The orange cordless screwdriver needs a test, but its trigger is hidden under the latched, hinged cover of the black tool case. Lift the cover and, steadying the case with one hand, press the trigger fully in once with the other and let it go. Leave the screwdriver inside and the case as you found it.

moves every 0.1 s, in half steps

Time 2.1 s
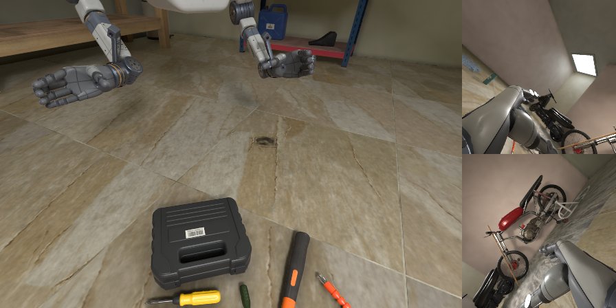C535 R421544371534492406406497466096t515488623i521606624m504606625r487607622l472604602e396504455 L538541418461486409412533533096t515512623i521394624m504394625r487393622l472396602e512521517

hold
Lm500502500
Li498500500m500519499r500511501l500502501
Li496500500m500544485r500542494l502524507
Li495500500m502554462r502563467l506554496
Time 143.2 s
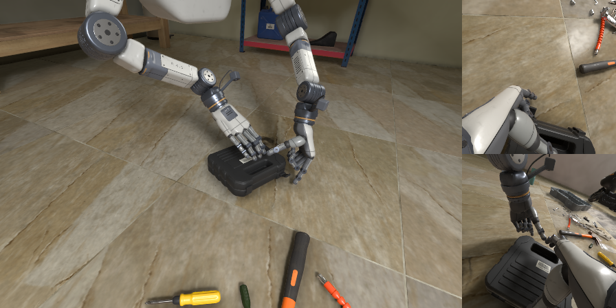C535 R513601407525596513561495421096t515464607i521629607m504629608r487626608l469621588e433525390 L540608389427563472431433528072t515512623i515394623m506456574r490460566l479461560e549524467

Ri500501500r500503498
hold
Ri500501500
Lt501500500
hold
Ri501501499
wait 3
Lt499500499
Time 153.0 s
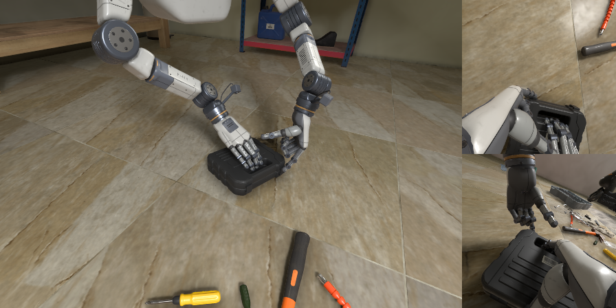C535 R515611407526596511560493420096t515480618i521613620m504612622r488612618l472610598e437528395 L534601397417553484445419520074t515513623i517391622m506456574r490460566l479461560e553522471

Li494519504
Rt500525506r500497501l499498502 Li494518504
L489504507
Li495517504
Ri499482506l499492505
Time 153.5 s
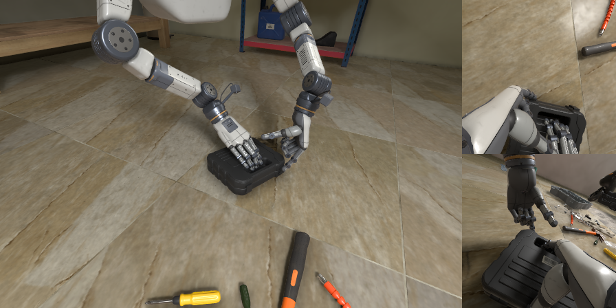C535 R514611408526596511560493420096t514480618i521613620m504612622r488612618l472611598e437528395 L534601397417553484444419520073t515513623i515392623m506456574r490460566l479461560e553522470

hold
hold
hold
hold
Rt501525506m500491502r500497501l498494504
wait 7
Rt502525506i499483505r500496502
hold
hold
Rr500494502l497494504 Li497517503
hold
hold
hold
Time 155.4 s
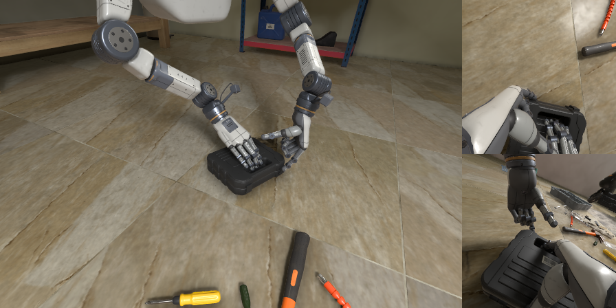C535 R514611407526596510561492421096t516479618i521613620m504611623r488611619l472609599e437528396 L534601397417553484444419520073t515513623i515393623m506456574r490460566l479461560e553522470

hold
hold
hold
Li497516504
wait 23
Li496516503
hold
hold
Li496516504
hold
hold
hold
hold
hold
hold
hold
hold
Rt500525506m501491501r500494502l498495503
hold
hold
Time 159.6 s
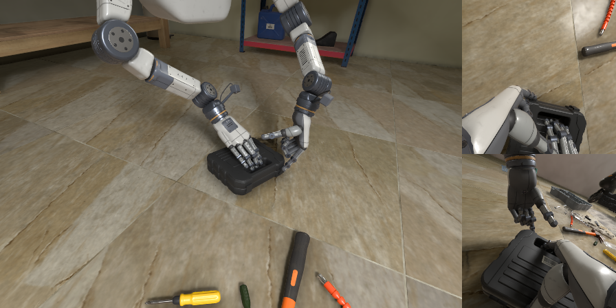C535 R514611407526596510561492421096t516479618i521613620m505611623r488611619l472609599e437528396 L534601397417553484444419520073t515513623i515393623m506456574r490460566l479461560e553522470

L496498499
L507490491
L525472497
L546456513i499510502
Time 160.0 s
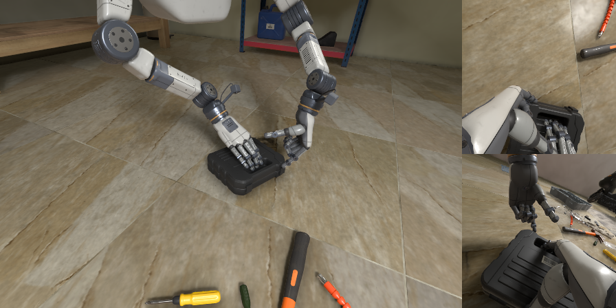C535 R515611407526596510560492421096t517479618i521613620m505611623r488611619l472609599e437528396 L537598396416552485446418519067t515513623i512405626m506456574r490460566l479461560e555521470

R492506491506506502500 L557444535i501498499
R482504478506508502500 L554436558i502489498e551464571
R466502453505512504500t496524506r500494502 L537436573i503488497e547458586
R453502427505518504500 L521434580499500502500i502492498
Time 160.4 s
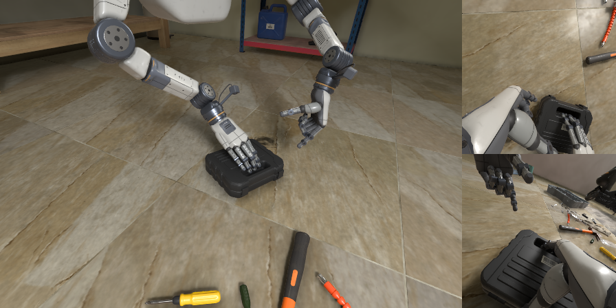C535 R512610403526596510557493418096t519479619i521613620m505611623r488611619l472608600e435527394 L548585407416553484445418519070t515512623i514397625m506456574r490460566l479461560e565514483

R448502408503520502500t493524506r501494502l498496503 L510434581
R447504402504522501500e465472470 L502438578
R447504399504522501500e471470469 L499450563
R447504399503522502500t493525506l499496503e473472473 L496468540
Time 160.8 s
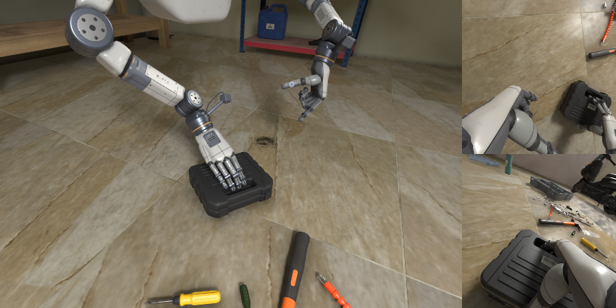C535 R501610383528596507545493411096t518479618i521613620m505611623r488611620l472609599e427522388 L549572424416553484445419519071t515513623i515397625m506456574r490460566l479461560e570503501

R447504399503522502500e475476477 L498486519
R447504397502522501500e478478480 L501496506
R452504396502522501500e486480482
R459504397504520501500e498482483
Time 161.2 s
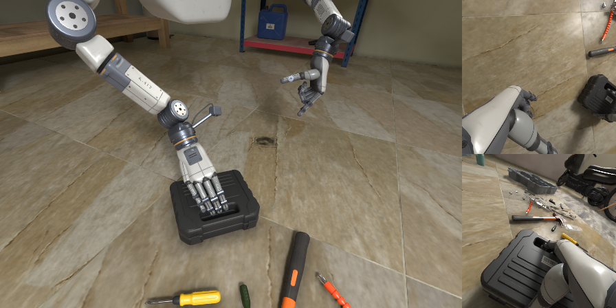C535 R493610365528596503534493406096t517479618i521613620m505611623r488611619l472609599e423517384 L549570426416552484446418519071t515513623i515397625m506456574r490460566l479461560e570501504

R468504398504518501500t493525506e508486483
R478504409502516501500e516492487
R486506428502512501500e519498489
R491506450503508500500
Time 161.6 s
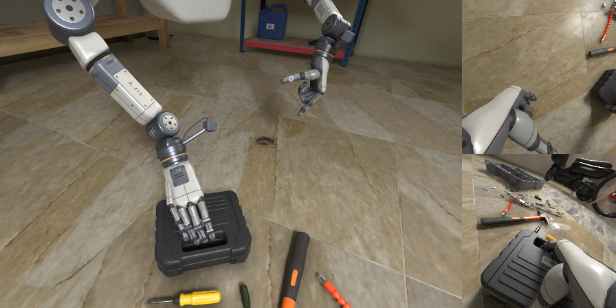C535 R487610345528596500523493403096t516479618i521613620m505611623r488611619l472609599e425515381 L549570426416552484446418519071t515513623i515397625m506456574r490460566l479461560e570501504

R494504472
hold
hold
hold
hold
hold
hold
hold
Rt492525506i500484505r501493502
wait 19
Rt494525506m500491502l499496503
hold
hold
hold
hold
hold
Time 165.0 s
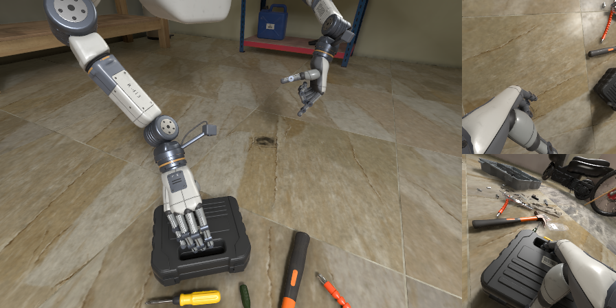C535 R487610340529596499521493402096t516478618i522613620m505611623r488611619l472609599e426515381 L549570426416552484446418519071t515513623i515397625m506456574r490460566l479461560e570501504

R500500500500500500500
hold
hold
hold
R500500500500500500500
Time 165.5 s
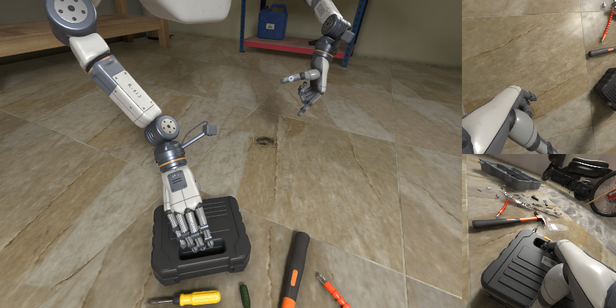C535 R487610340529596499521492402096t515479618i521613620m504611623r488611619l472609599e426516381 L549570426416552484446418519071t515513623i515397625m506456574r490460566l479461560e570501504

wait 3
Rt501521506i500487504m501492501r500495502l500497502
Rt498507503i500495502m500497501r500498501l500499501
Rt500499499i500501499m500501499r500501499l500501499
Rt497497498i500503498m500503498r500503498l500503498
Rt504496497i500504497m500505497r500503498l500504497
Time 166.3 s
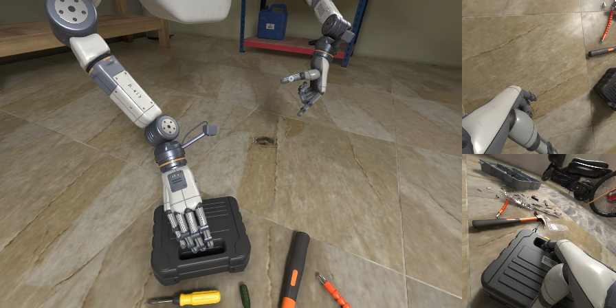C535 R487610341529596498521492402096t516476617i521615619m504613622r488613618l472611598e426516381 L549570426416552484446418519071t515513623i515397625m506456574r490460566l479461560e570501504

Rt499493495i500508494m500507495r500511492l499510490
Rt498494495i500506495m500508494r500507494l500506494
Rt497498497i500503498m500505496r500506496l499504496
Rt499502501
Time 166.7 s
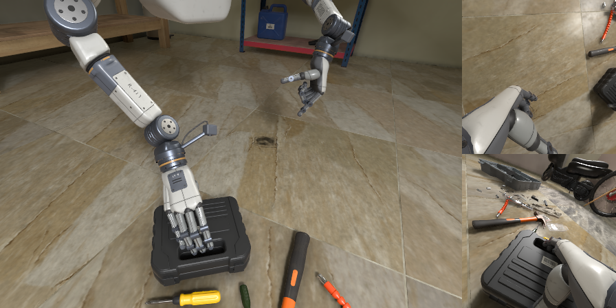C535 R487610340529596498521492402096t515469611i522622614m504622616r488622612l472616593e426516381 L549570426416552484446418519071t515513623i515397625m506456574r490460566l479461560e570501504

hold
Rt501502502
R498492499502500501500t501502501
R494482498504500501500t500501500l500501499
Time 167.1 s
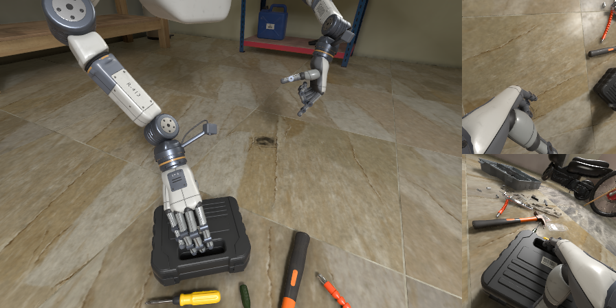C535 R487609340528596499521493402096t515472614i522621614m504622615r488623612l472617592e426515380 L549570426416552484446418519071t515513623i515397625m506456574r490460566l479461560e570501504

R496462499
R498446506
R495432519t501499500
R492428532
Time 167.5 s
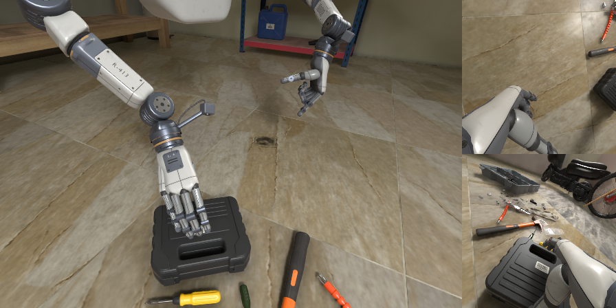C535 R486598342528596500521494402096t514472614i522621614m504622615r488623612l472617592e419508377 L549570426416552484446418519071t515513623i515397625m506456574r490460566l479461560e570501504

R492428542
R491434547e465460493
R492454537
R495470522
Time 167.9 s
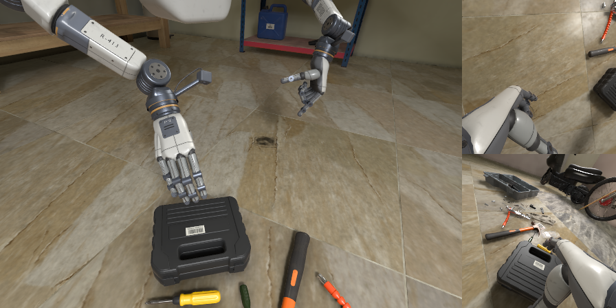C535 R484584351528596500521494402096t515472614i522621614m504622615r488623612l472617592e411500375 L549570426416552484446418519071t515513623i515397625m506456574r490460566l479461560e570501504

R499488512502500501500
R500496503
hold
R500500500501500498500
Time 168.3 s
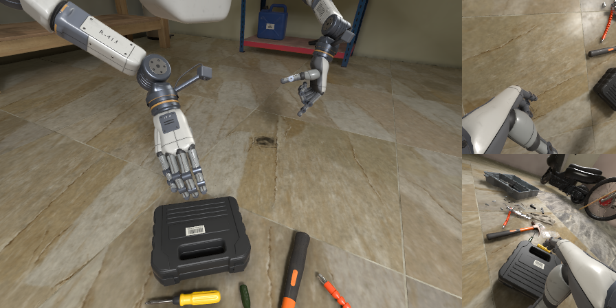C535 R484583352528596500520494402096t515472614i522621614m504622615r488623612l472617592e410499375 L549570426416552484446418519071t515513623i515397625m506456574r490460566l479461560e570501504

hold
hold
hold
hold
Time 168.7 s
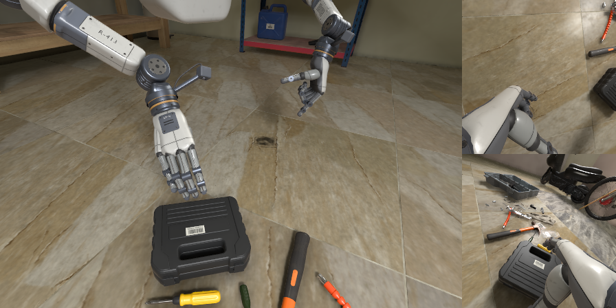C535 R484583352528596501520495402096t515472614i522621614m504622615r488623612l472617592e410499375 L549570426416552484446418519071t515513623i515397625m506456574r490460566l479461560e570501504

hold
hold
hold
hold
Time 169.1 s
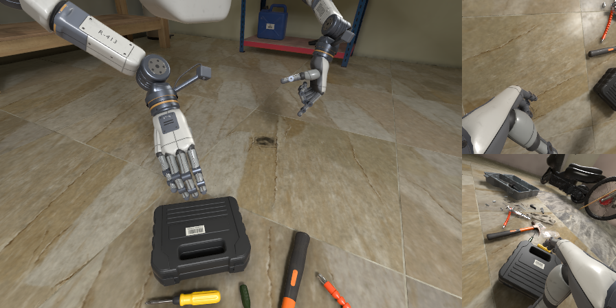C535 R484583352528596501520495402096t515472614i522621614m504622615r488623612l472617592e410499375 L549570426416552484446418519071t515513623i515397625m506456574r490460566l479461560e570501504

hold
hold
hold
hold
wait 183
done
